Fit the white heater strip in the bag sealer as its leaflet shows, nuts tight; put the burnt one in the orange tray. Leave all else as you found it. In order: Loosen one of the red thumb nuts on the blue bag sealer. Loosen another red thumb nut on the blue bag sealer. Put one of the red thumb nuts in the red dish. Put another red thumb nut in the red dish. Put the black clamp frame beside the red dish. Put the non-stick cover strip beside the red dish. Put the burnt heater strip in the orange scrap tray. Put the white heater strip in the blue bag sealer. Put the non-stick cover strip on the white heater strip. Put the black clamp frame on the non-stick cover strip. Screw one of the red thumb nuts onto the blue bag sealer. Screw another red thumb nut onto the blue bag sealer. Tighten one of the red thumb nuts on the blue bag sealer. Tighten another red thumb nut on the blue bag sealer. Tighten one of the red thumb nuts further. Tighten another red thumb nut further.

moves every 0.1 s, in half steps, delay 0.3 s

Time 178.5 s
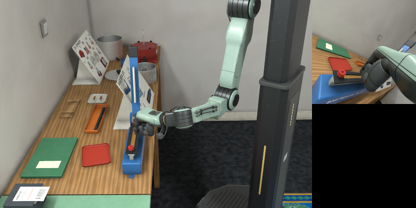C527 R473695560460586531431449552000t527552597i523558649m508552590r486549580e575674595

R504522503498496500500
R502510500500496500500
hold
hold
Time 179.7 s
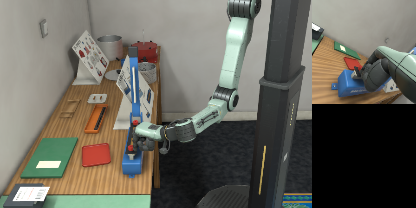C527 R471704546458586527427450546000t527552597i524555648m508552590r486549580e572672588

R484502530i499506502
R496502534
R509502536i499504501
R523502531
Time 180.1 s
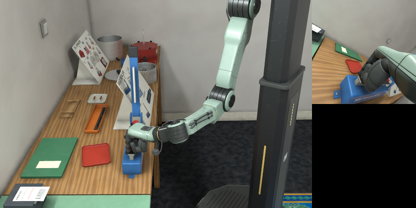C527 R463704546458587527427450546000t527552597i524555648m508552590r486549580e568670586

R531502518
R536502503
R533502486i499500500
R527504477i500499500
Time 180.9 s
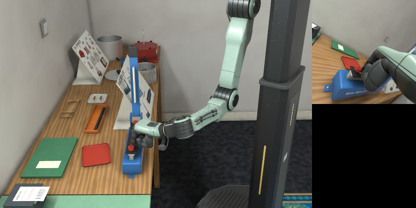C527 R471704552458587527427450546000t527553597i522563651m508552590r486549580e574674593

R456504473i500501500
R460504499
R470500517
R481498527
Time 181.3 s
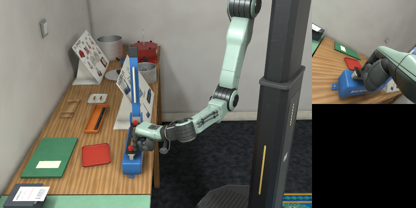C527 R470704545457587526427450546000t527552597i523555648m508552590r486549580e571672588

R492500531
R504502535
R522502537i499503501
R535502529i499503501
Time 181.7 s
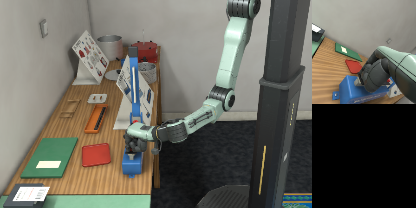C527 R462704548458587526426450546000t527552597i524555648m508552590r486549580e568671588

R539502509i499502501
R536502491i499500500
R529504477i500499500
R520504471i500498499
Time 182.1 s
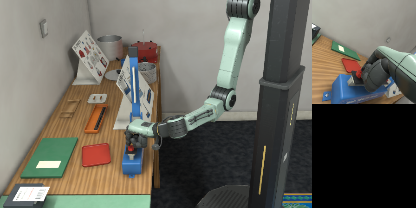C527 R465704554458587526426450546000t527552597i523559649m508552590r486549580e572673593

R507502465
R494500458i501492498
R475502459i501490497
R459500458i501494498
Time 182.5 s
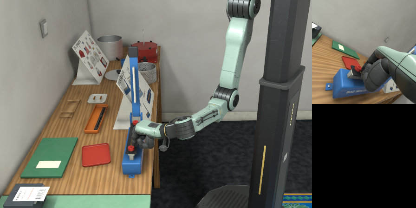C527 R471704552458587527427450546000t527553597i522565651m508552590r486549580e574674593

R455506481
R466504508
R481498527i500502501
R492498533i500499500
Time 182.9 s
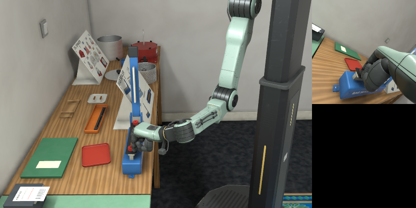C527 R468704545457586527427450546000t527553597i524554648m508552590r486549580e570671587

R502502533i500501501
R516502536i499504501
R529502530
R539502518
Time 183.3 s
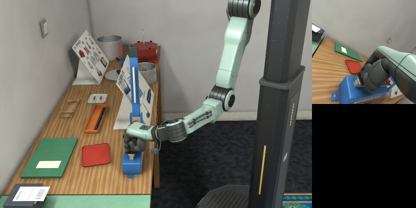C527 R462704548457587526426450546000t527553597i524555648m508552590r486549580e568671588

R543502500i500501500
R539502489
R526502491
R514502499
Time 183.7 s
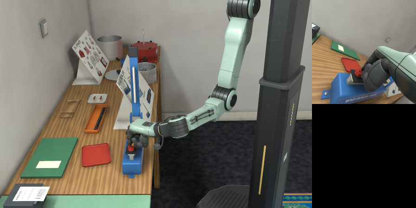C527 R466704555458587526426450546000t527553597i523559649m508552590r486549580e572673593

Ri499502501
R504500501
Ri500501500
Ri500499500
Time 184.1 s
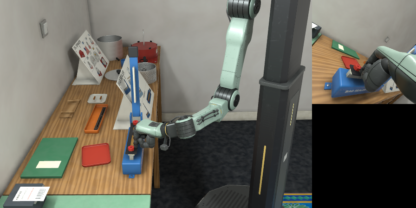C527 R472704553457587526427450546000t527552597i523557649m508552590r486549580e575674595

R501502496
R500502480i500499500
R499502463500502500500
R493502460
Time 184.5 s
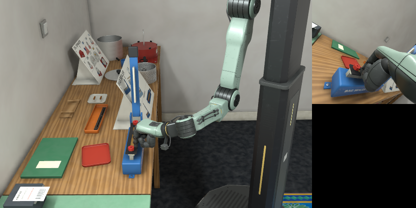C527 R472704553458587526426450546000t527553597i523558649m508552590r486549580e575674595

R483502460
R470504474i500503501
R467504490
R470500507i499504501
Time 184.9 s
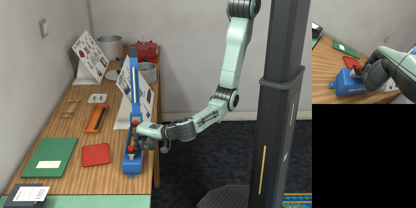C527 R472704548458587527427450547000t527552597i524555648m508552590r486549580e573673590

R474500518
R483502527
R491502535
R507502536i499505502
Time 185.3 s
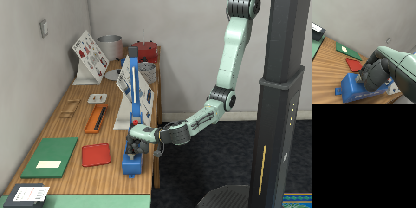C527 R465704545458587527427450546000t527552597i524554648m508552590r486549580e568670586

R522502535i499505502
R532502524
R535502509i500499500
R534504492i500499500
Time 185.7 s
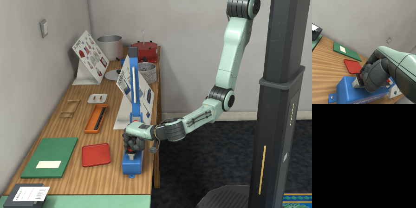C527 R462704550458587526427450546000t527552597i523558649m508552590r486549580e569671589

R528504479i500497499
R520502471i500497499
R509502463i501495499
R494502458i501494498
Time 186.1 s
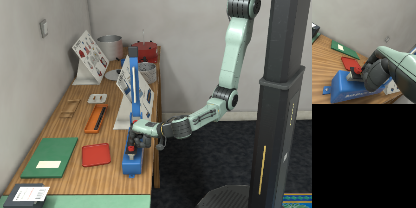C527 R469705553458587526427450547000t527553597i522563651m508552590r486549580e573674594

R477502459i501496499
R462504473i500498499
R465502493i500501500
R473500511i499503501
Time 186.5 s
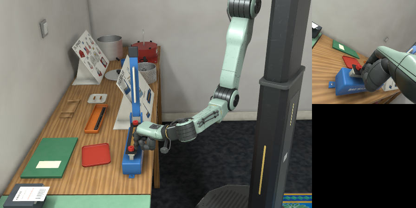C527 R472704548458587527427450547000t527553597i523556648m508552590r486549580e573673590

R480498519i500499500
R487502528i500501501
R495502536i499505502
R511502539i499507503
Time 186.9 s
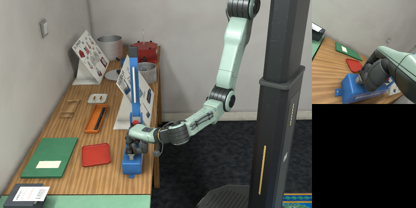C527 R465705545458587527427450546000t527553597i524553647m508552590r486549580e568670586

R528502536i499506502
R539502520
R538502501
R531504487i500498499
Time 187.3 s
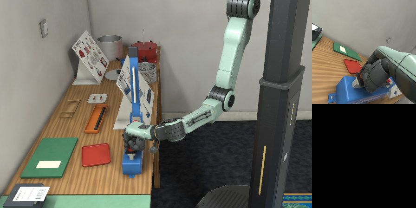C527 R462705551458587527427450547000t527552597i523557649m508552590r486549580e569672590

R526504478
R518502469i500497499
R505500460i501496499
R488500455i501494499
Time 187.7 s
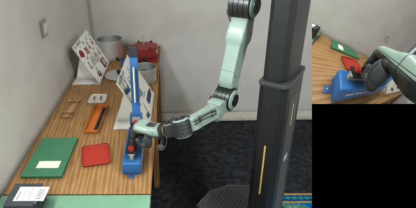C527 R470705553458587527427450547000t527553597i522564651m508552590r486549580e574674593

R476500455i501495499
R491504482500498500500i500497499
R521504520i500499500
R524496545
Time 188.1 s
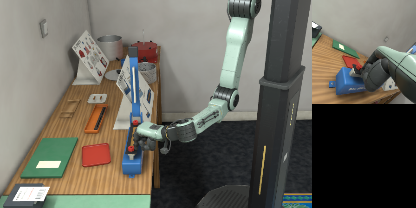C527 R472705548458587527427450547000t527553597i523556648m508552590r486549580e572672590

R509494551i500501500
R496498530
hold
Ri500502501
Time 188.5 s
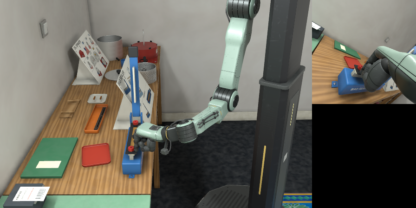C527 R473704551458587526427450546000t527552597i523556649m508552590r486549580e575674594

hold
hold
hold
R499506482
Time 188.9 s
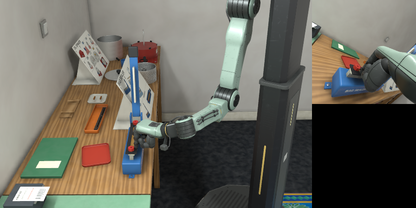C527 R472704553458587527427450546000t527552597i524556649m508552590r486549580e575674595

R498506467
R494502464
R490500466
R477502469
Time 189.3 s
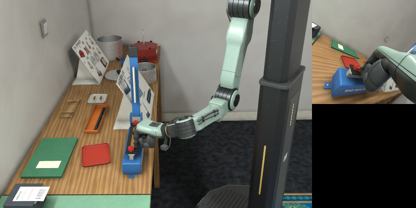C527 R472705552458587527427450546000t527552597i524557649m508552590r486549580e575674594

R470504478i499503501
R467502490
R474500499
R503500496i499503501
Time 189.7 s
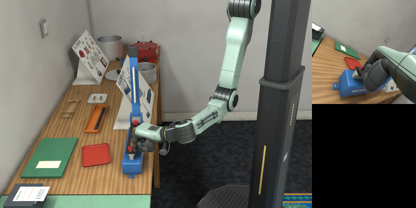C527 R470705546458586527427450546000t527552597i524556648m508552590r486549580e571672588

R536502494
R545502510
R542500534i500499500
R523500551i500499500
